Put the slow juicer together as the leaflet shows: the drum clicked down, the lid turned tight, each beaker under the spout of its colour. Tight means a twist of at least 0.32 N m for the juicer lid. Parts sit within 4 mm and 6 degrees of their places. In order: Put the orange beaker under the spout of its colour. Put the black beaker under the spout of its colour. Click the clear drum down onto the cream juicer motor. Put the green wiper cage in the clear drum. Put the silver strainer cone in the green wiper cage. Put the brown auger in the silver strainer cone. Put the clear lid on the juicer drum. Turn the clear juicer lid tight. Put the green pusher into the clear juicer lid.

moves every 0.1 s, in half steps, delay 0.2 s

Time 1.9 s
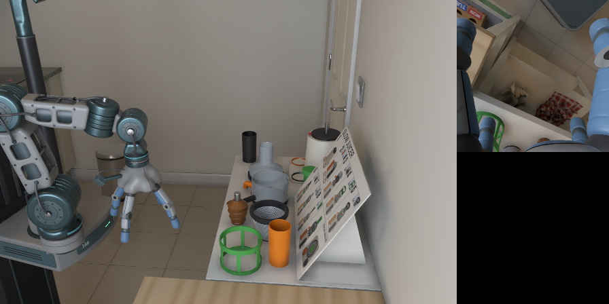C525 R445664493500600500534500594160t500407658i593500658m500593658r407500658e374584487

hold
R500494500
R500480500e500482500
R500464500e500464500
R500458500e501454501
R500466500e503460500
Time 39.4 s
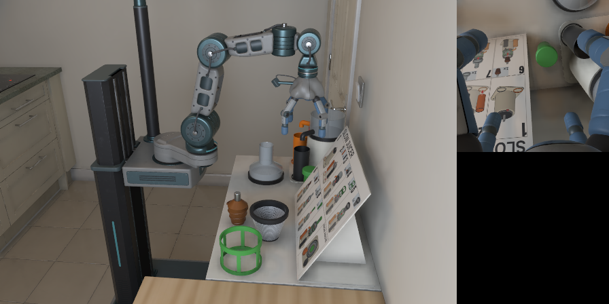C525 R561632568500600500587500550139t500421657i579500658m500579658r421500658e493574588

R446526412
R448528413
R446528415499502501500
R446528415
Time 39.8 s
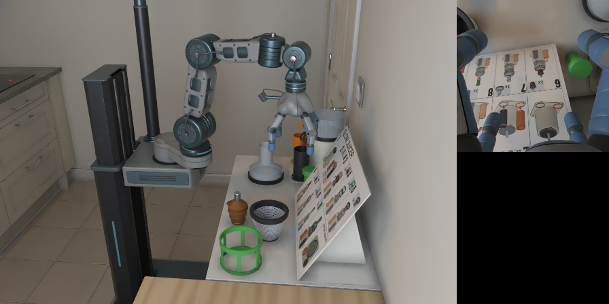C525 R550638550500600500587500549139t500421657i579500658m500579658r421500658e485574582

R446530415500502500500
R448532413500502500500
R446530412
R448528413497502500500
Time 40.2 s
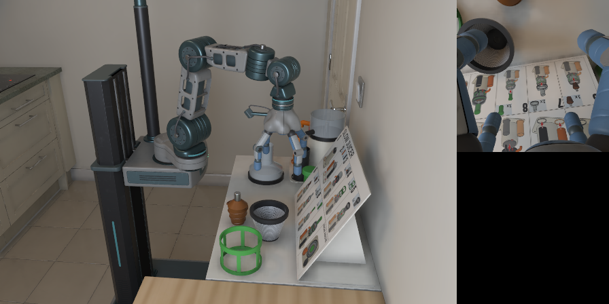C525 R538644532500600501588500548139t500421657i579500658m500579658r421500658e481574575

R446528415497504500500
R446528415
R446528412500502500500t500504501i497500500m500497500r503500500
R445528413i496500501m500496501r505500501
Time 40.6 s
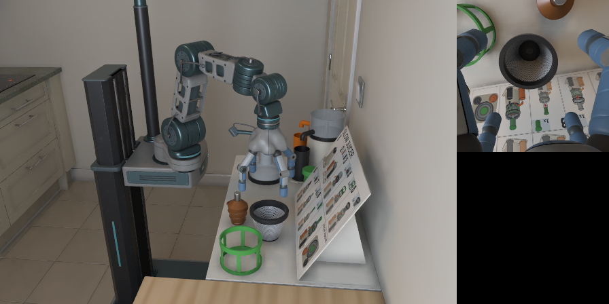C525 R527651513500600500589500546139t500421657i579500658m500579658r421500658e479576567

R446526415499502499500t500503500i497500500m500497500r503500500
R449524420t500502500i497500500m500497500r504500500
R452522426497502500500t500500499i500500499m500500499r500500499
R464516443499502501500t500503500i497500500m500497500r504500500
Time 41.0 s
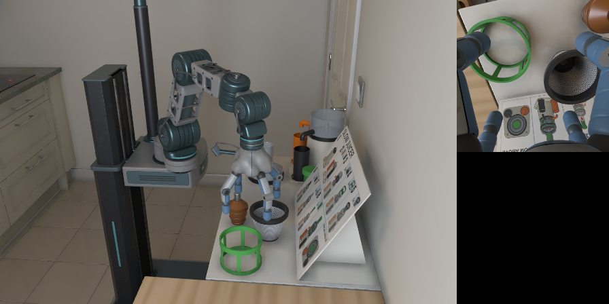C525 R515656495500600501589499545132t500425658i575500658m500576658r425500658e477580556

R477510464t500499500i501500500m500501500r498500500
R490504485t500499500i501500500m500501500
Rr498500500
hold
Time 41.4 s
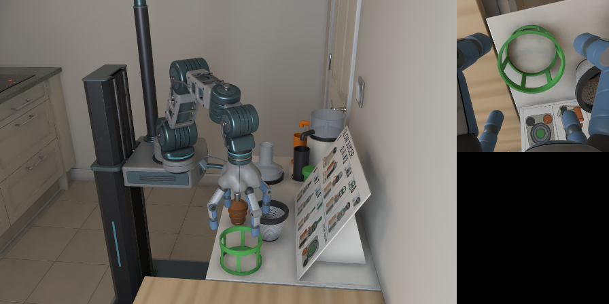C525 R508660484500600501589500545130t500425658i574500658m500574658r426500658e476584547

hold
R500500500
hold
R500510500
R500528500
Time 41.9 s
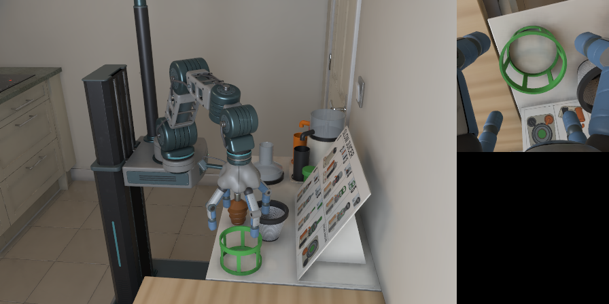C525 R508659484500600500589500545132t500424657i575500658m500575658r425500658e476584547

R500548500
R501560499
R501560501
R501550501
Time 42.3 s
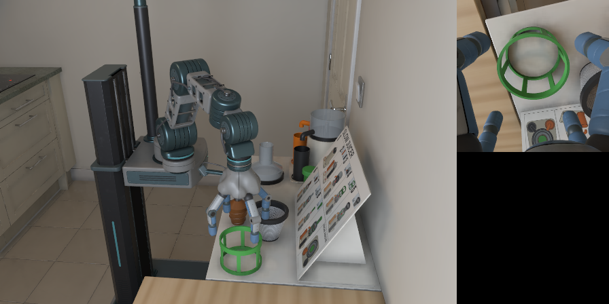C525 R508665484500600500589500545132t500424657i575500658m500575658r425500658e476585546

R500534500t500512500i489500500m500490500r511500500
R500516500
R500504500t500512500i489500500m500490500r511500500
Rt500510500i489500500m500490500r511500500
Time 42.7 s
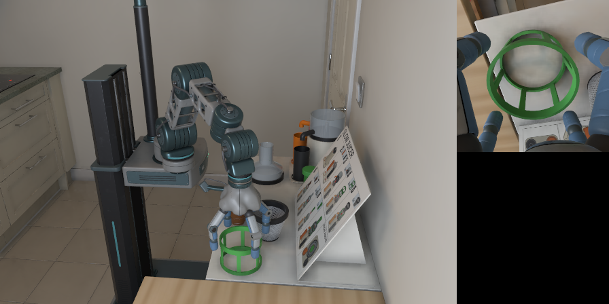C525 R508676484500600500589500545129t500426657i574500658m500574658r426500658e477586544

Rt500505500i496500500m500490500r504500500
Rt500502500m500497500r503500500
Rt500507500i489500500m500490500r511500500
R500490500t500512499i481500499m500482499r519500499
R500472500t500514499i479500498m500480498r521500498
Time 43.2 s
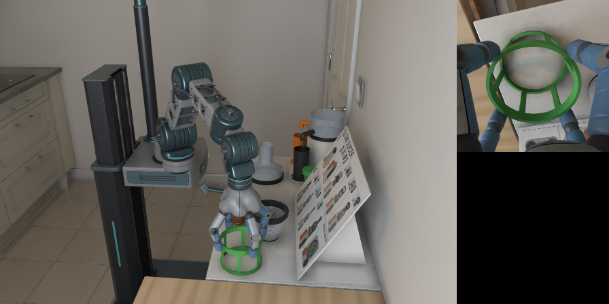C525 R508676484500600500589500545109t500437657i564500658m500565658r436500658e477587544

R500446503
R501420504e486488517
R507404513
R513398521
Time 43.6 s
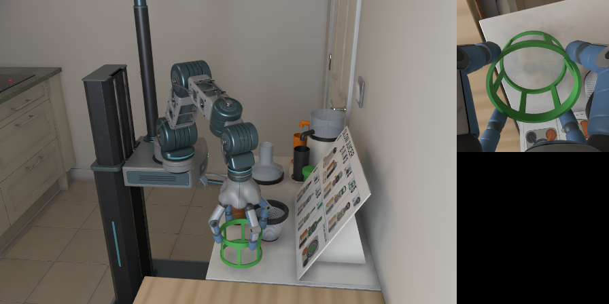C525 R509668484500600500590500545107t500438657i563500658m500564658r437500658e477585545

R525404538
R536418555
R544434570
R551450583
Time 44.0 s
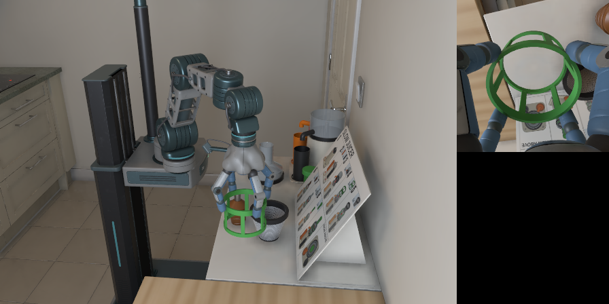C525 R512648490500600500590500545107t500438657i563500658m500564658r437500658e475582551

R555464590
R557474591
R557476591
R557474591
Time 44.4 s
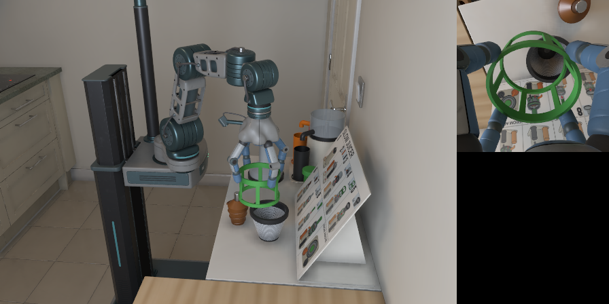C525 R523638507500600499590500545107t500438657i563500658m500564658r437500658e478577562

R558472589
R558470589
R555468590
R557466588
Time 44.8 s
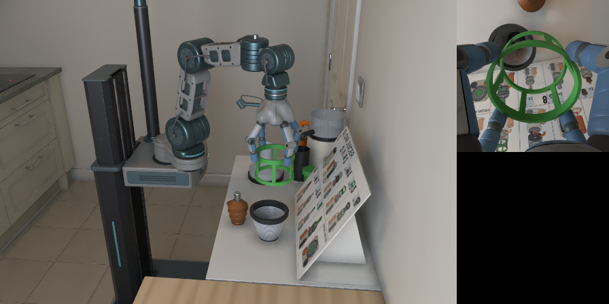C525 R535633527500600500590500544107t500438657i563500658m500564658r437500658e480575572

R557464588
R557464588
R557466588
R558468589
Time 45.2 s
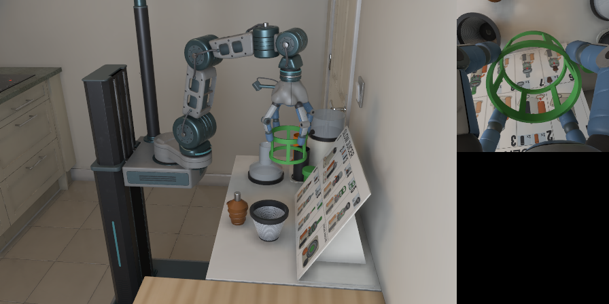C525 R547625546500600500590500545107t500438657i563500658m500564658r437500658e485574580

R558470589
R557470591
R555472590
R558474589
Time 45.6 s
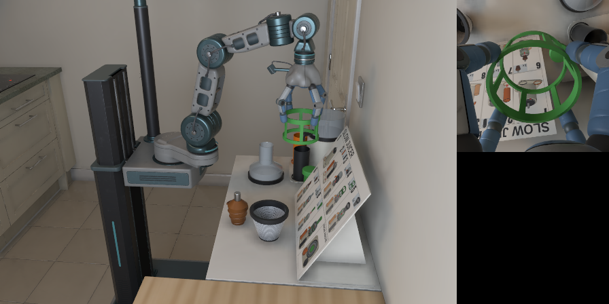C525 R559619565499600500590501544107t500438657i563500658m500564658r437500658e493575586

R558478589
R558482592
R558488592
R560496591
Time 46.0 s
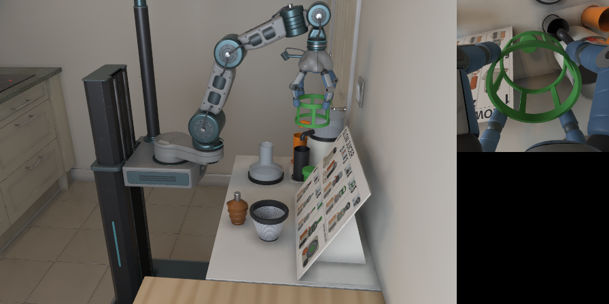C525 R572613584499600500590501544107t500438657i563500658m500564658r437500658e505576594

R558504589
R554512585500500497500
R544518570
R531518546
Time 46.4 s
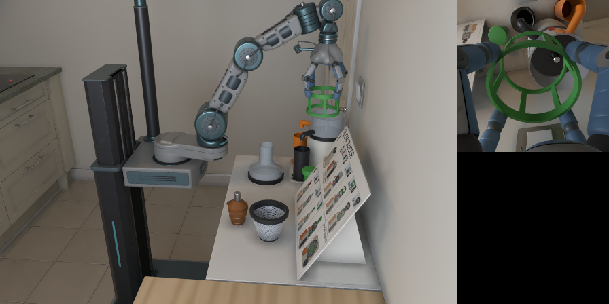C525 R584613603499600500590501545107t500438657i563500658m500564658r437500658e519581604

R517512525
R507504510
hold
hold
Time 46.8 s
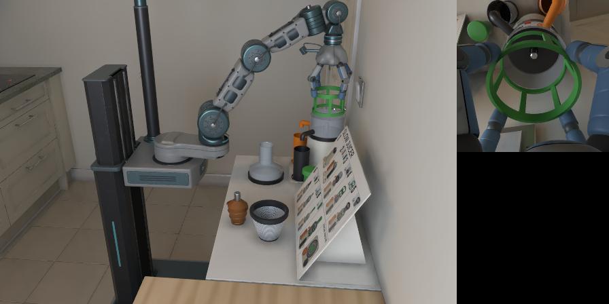C525 R590616612500600500590500544107t500438657i563500658m500564658r437500658e525584610

hold
R499512499
R499524499501500501500
R499530499
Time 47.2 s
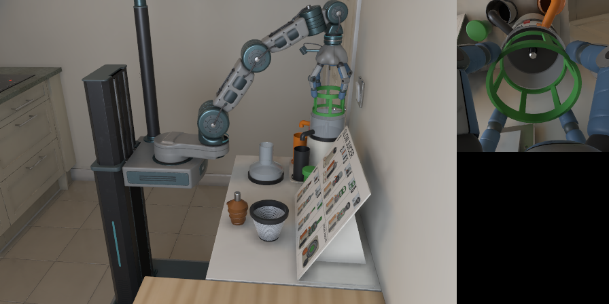C525 R590616612501600500590500544107t500438657i563500658m500564658r437500658e525584610

R499534499
R497542500
R499548499
R501546499
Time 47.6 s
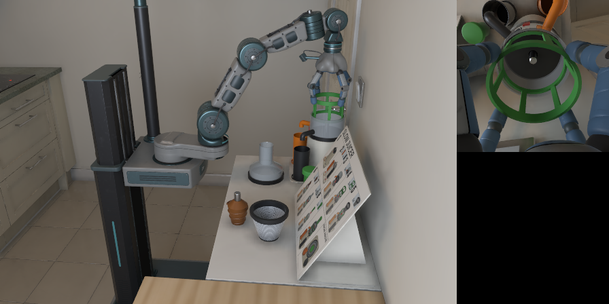C525 R590623612500600500590500544107t500438657i563500658m500564658r437500658e522582609

R500540500
R499530501
R500522500
hold
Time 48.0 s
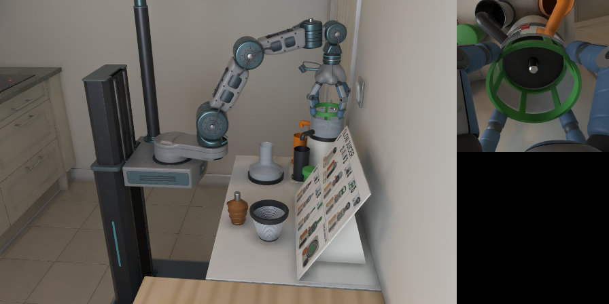C525 R589633612500600500590500544107t500438657i563500658m500564658r437500658e519581608

R500504500
hold
hold
R500500500t500510499i485501499m500485499r515501499
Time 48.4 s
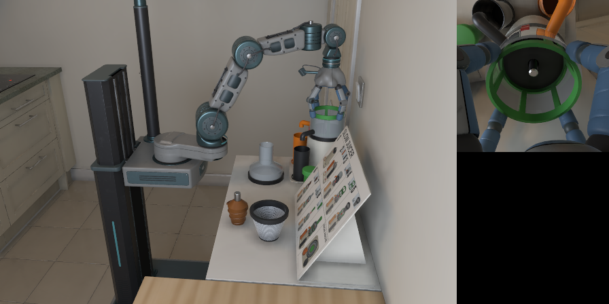C525 R590635612500600500590500544107t500438657i563500658m500564658r437500658e518581607

R500498500t500503500i495500500m500495500r505500500
R500498500t500499500i501500500m500501500r499500500
R500494500t500497500i503500500m500503500r497500500
R500482500t500495500i505500500m500505500r495500500
R499470499t500488500i511500500m500511500r489500500
R488462486t500490500i508500500m500508500r492500500
